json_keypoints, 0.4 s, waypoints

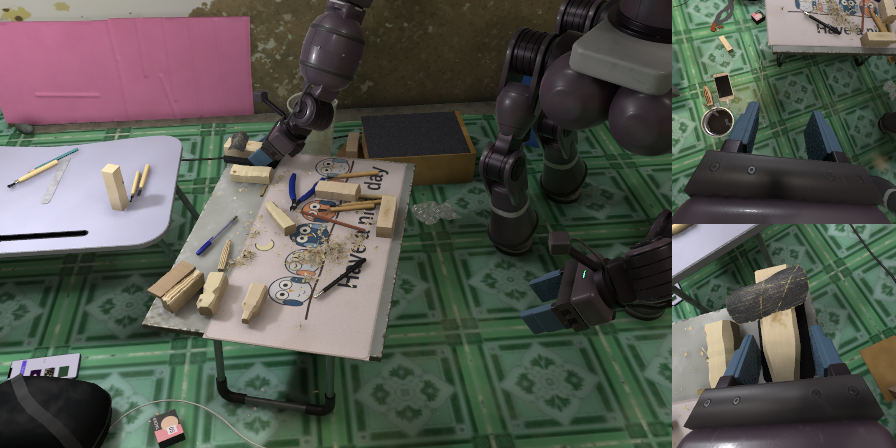R 523 -631 285, 31 -65 -70, -91 -42 -1, 60. L 698 127 436, 23 -71 -66, -95 -31 -1, 57. Camera 1402 362 1169, -57 -51 -64, -65 76 -2
{"right": {"points": [486.5, -553.1, 368.4, 559.8, -613.6, 284.9, 487.0, -647.7, 284.3]}, "left": {"points": [669.8, 212.2, 515.3, 661.5, 114.9, 435.7, 734.5, 138.5, 436.3]}}

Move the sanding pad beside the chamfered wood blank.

{"right": {"points": [485.1, -552.6, 367.4, 563.9, -611.0, 284.5, 481.2, -649.8, 283.6]}, "left": {"points": [669.9, 212.2, 514.8, 661.6, 115.0, 435.2, 734.6, 138.5, 435.7]}}
